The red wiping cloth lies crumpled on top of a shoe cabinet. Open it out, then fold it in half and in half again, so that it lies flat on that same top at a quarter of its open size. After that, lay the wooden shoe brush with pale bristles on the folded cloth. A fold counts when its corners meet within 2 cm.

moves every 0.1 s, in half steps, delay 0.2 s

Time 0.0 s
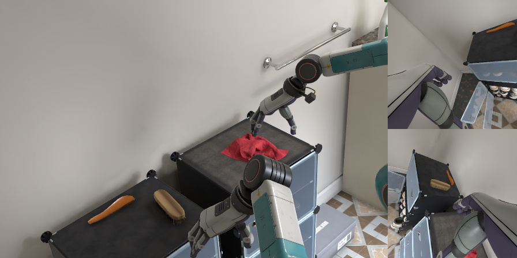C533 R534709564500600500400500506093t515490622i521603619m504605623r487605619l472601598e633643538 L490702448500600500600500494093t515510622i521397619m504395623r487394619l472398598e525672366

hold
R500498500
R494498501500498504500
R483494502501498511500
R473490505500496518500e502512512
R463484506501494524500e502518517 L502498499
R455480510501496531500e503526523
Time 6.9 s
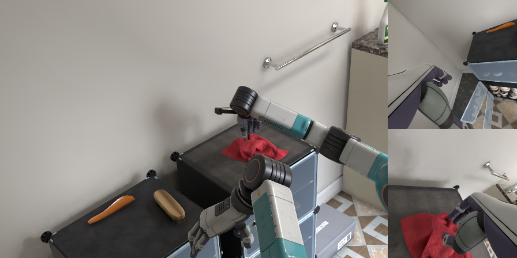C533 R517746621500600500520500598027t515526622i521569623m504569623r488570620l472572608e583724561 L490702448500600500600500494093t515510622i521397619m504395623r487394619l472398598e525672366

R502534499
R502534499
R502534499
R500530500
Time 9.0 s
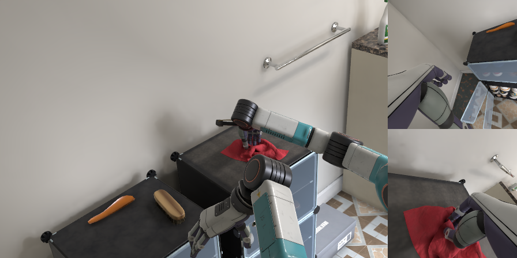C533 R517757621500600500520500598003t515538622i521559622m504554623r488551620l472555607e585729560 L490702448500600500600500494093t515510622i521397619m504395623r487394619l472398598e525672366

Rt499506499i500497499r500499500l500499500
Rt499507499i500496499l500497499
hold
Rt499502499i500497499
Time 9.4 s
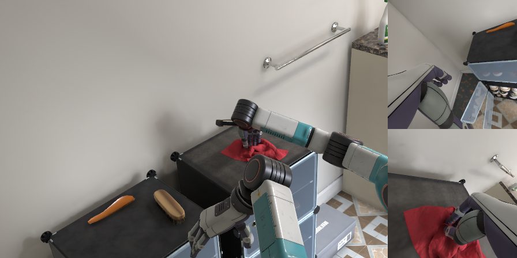C533 R517757621500600500520500598000t516541623i521555621m504551624r488548619l472552607e585729560 L490702448500600500600500494093t515510622i521397619m504395623r487394619l472398598e525672366

Ri500495498
hold
hold
Ri499506502
hold
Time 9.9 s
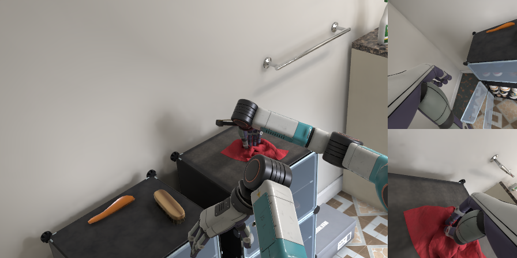C533 R517757621500600500520500598000t516540623i522553620m504550624r488548619l472549606e585729560 L490702448500600500600500494093t515510622i521397619m504395623r487394619l472398598e525672366

hold
Ri500499500
Ri500496499
Ri500496499
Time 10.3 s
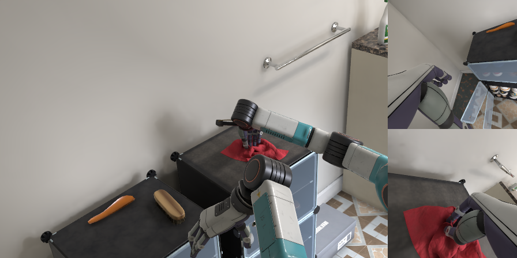C533 R517757621500600500520500598000t516541623i521559622m504550624r488548619l472549606e585729560 L490702448500600500600500494093t515510622i521397619m504395623r487394619l472398598e525672366

Ri500496499
hold
Ri500497499
Ri500496499
hold
Ri500497499
Ri500495499
hold
Ri500495498
Rt500509497i499497499m500496498
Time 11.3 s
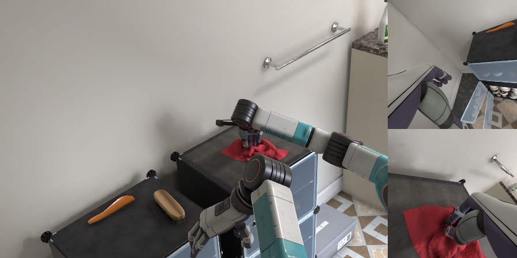C533 R517757621500600500520500598000t516540623i522553620m504550624r488548619l472549606e585729560 L490702448500600500600500494093t515510622i521397619m504395623r487394619l472398598e525672366

Rt501514494i499494498m501494497
Rt501518492i499492497m501493496
Ri499491497
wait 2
R501482497504500500500
R503464496506498499500
R503456496508498498500
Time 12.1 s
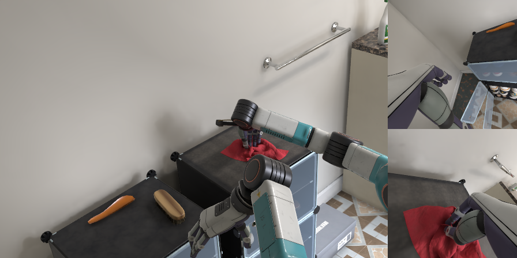C533 R517756620500600501520499598000t515541623i521553621m504550624r488548619l472549606e585729561 L490702448500600500600500494093t515510622i521397619m504395623r487394619l472398598e525672366

R503458496508498498500
R501476497
R499492498503500501500
hold
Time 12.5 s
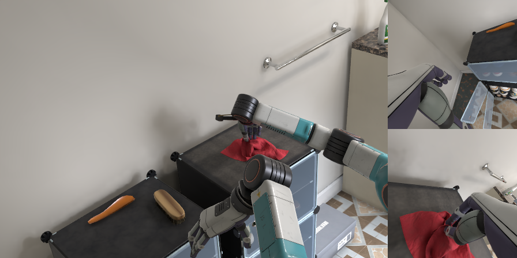C533 R517748620501600506518494598000t515541623i521553621m504550624r488548619l472549606e585726561 L490702448500600500600500494093t515510622i521397619m504395623r487394619l472398598e525672366

R500498500
hold
hold
R502500499
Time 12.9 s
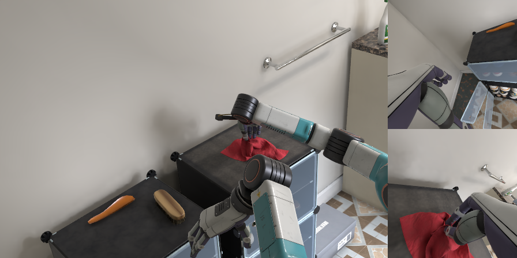C533 R517748620501600507518493598000t515541623i521553621m504550624r488548619l472549606e586726561 L490702448500600500600500494093t515510622i521397619m504395623r487394619l472398598e525672366

R501484497504498498500
R501442493516496496500
R500408487525496496500e506472508
R501400481527496495500
R501406477525494496500
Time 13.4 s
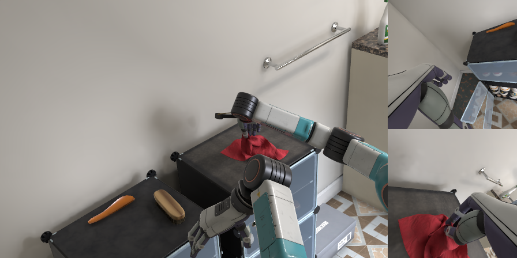C533 R517740619503599515516485597000t515541623i521553621m504550624r488548619l472549606e586723562 L490702448500600500600500494093t515510622i521397619m504395623r487394619l472398598e525672366

R502414474526494498500
R503414471529494499500
R504410469530492498500
R505406466528494497500
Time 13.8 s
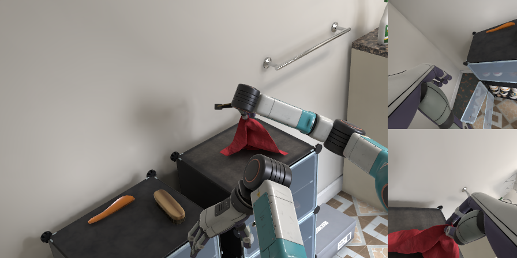C533 R517719615504594535512465593000t515541623i521553621m504550624r488548619l472549606e587719563 L490702448500600500600500494093t515510622i521397619m504395623r487394619l472398598e525672366

R505404466528494497500
R503404467529494499500
R505404466529494499500
R509412461526492498500e496478502
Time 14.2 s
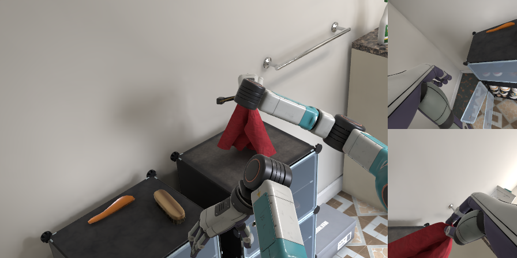C533 R518698608503584555506445583000t515541623i521553621m504550624r488548619l472549606e585715564 L490702448500600500600500494093t515510622i521397619m504395623r487394619l472398598e525672366

R521428449521490498500e512480505
R523444441517490498500e503500501
R517470450509492500500e467548484
R517500473e451576471
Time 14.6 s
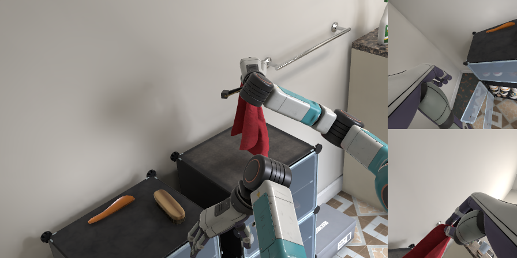C533 R521680599500572569500431572000t515541623i521553621m504550624r488548619l472549606e585712564 L490702448500600500600500494093t515510622i521397619m504395623r487394619l472398598e525672366

R520512483497498499500e467560476
R521504480e477538483
R519500476500498500500e473536478
R515502476e472536476
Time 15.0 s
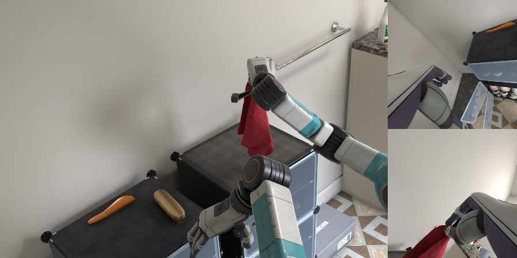C533 R525678592498571570498430571000t515541623i521553621m504550624r488548619l472549606e577724559 L490702448500600500600500494093t515510622i521397619m504395623r487394619l472398598e525672366

R517502473500496500500e467536472
R532502449500492500500e447552451
R548504423500490500500e424562424
R556506412500490500500e414554409
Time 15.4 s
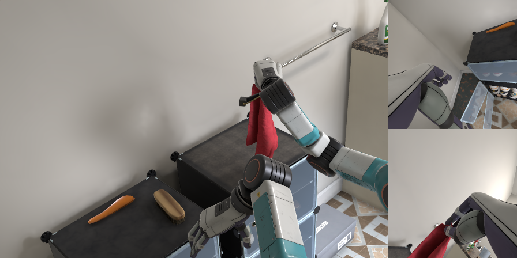C533 R529679586495571570495429571000t515541623i521553621m504550624r488548619l472549606e568734551 L490702448500600500600500494093t515510622i521397619m504395623r487394619l472398598e525672366

R552506419499490498500e418534412
R533504451499494498500e448514444
R511500483
hold
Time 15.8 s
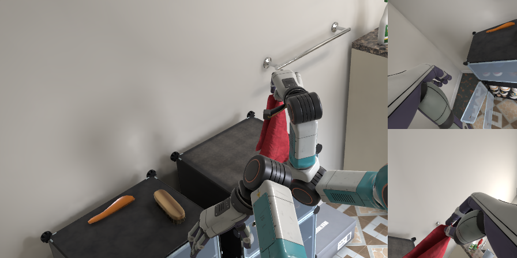C533 R540680568489571570489430570000t515541623i521553621m504550624r488548619l472549606e553742535 L490702448500600500600500494093t515510622i521397619m504395623r487394619l472398598e525672366

hold
hold
hold
hold
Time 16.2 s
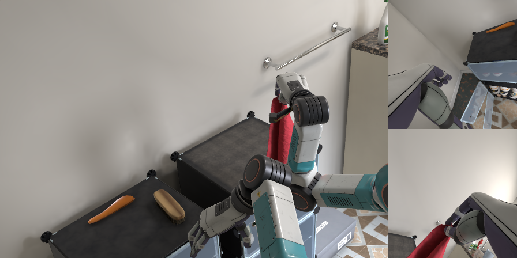C533 R540680567490571569489430570000t515541623i521553621m504550624r488548619l472549606e552742534 L490702448500600500600500494093t515510622i521397619m504395623r487394619l472398598e525672366

hold
hold
hold
hold
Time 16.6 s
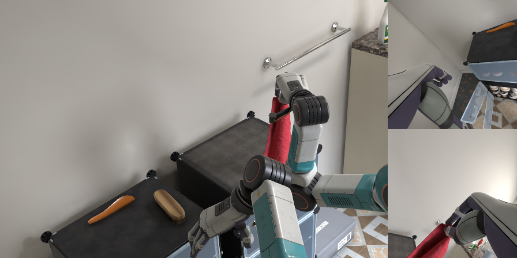C533 R540680567490571569489430570000t515541623i521553621m504550624r488548619l472549606e552742535 L490702448500600500600500494093t515510622i521397619m504395623r487394619l472398598e525672366

hold
hold
hold
hold
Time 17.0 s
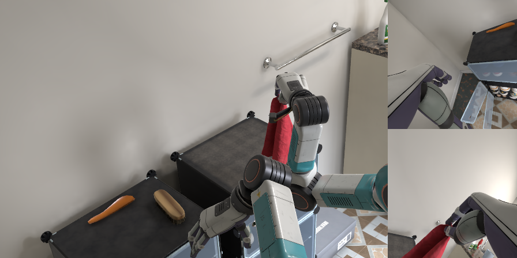C533 R540680567490571569489430570000t515541623i521553621m504550624r488548619l472549606e552742535 L490702448500600500600500494093t515510622i521397619m504395623r487394619l472398598e525672366

hold
hold
hold
hold
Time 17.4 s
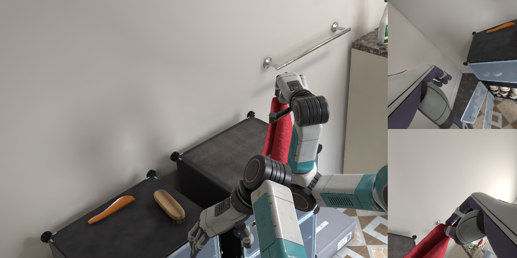C533 R540680567490571569489430570000t515541623i521553621m504550624r488548619l472549606e552742535 L490702448500600500600500494093t515510622i521397619m504395623r487394619l472398598e525672366

hold
hold
hold
hold
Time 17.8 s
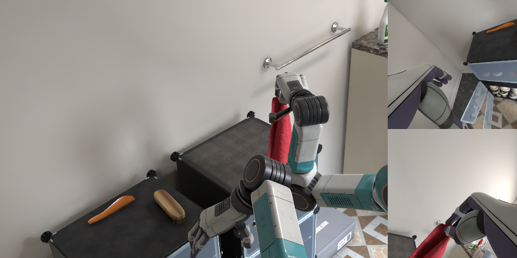C533 R540680567490571569489430570000t515541623i521553621m504550624r488548619l472549606e552742535 L490702448500600500600500494093t515510622i521397619m504395623r487394619l472398598e525672366

hold
hold
hold
hold
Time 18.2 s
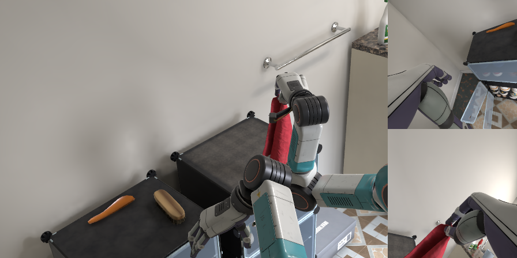C533 R540680567490571569489430570000t515541623i521553621m504550624r488548619l472549606e552742535 L490702448500600500600500494093t515510622i521397619m504395623r487394619l472398598e525672366

hold
hold
hold
hold
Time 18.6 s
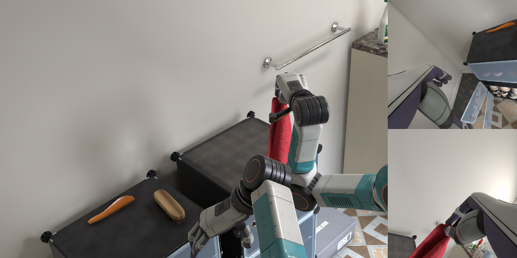C533 R540680567490571569489430570000t515541623i521553621m504550624r488548619l472549606e552742535 L490702448500600500600500494093t515510622i521397619m504395623r487394619l472398598e525672366

hold
hold
hold
hold
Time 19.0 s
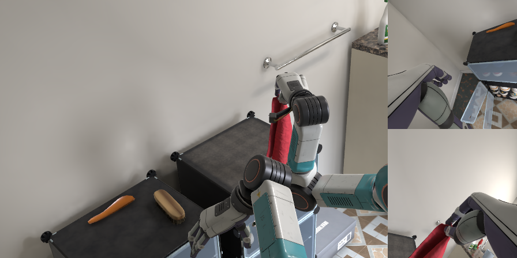C533 R540680567490571569489430570000t515541623i521553621m504550624r488548619l472549606e552742535 L490702448500600500600500494093t515510622i521397619m504395623r487394619l472398598e525672366

hold
hold
hold
hold
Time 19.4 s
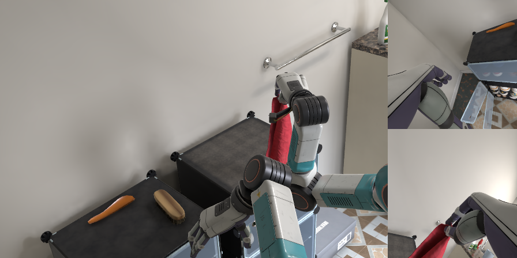C533 R540680567490571569489430570000t515541623i521553621m504550624r488548619l472549606e552742535 L490702448500600500600500494093t515510622i521397619m504395623r487394619l472398598e525672366

hold
hold
hold
R501544497490498498500e488536455
